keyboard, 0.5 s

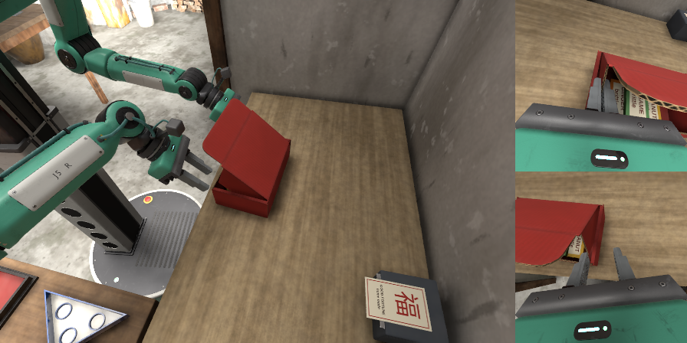R -140 475 367, 62 79 -4, -3 -2 -100, 40. L -32 517 597, 81 53 -26, -27 -5 -96, 2. Base. Camera 633, -3 78 63, 100 3 0

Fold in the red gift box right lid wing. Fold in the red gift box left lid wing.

R> d16 r52 s3 q35 j23 L> x2
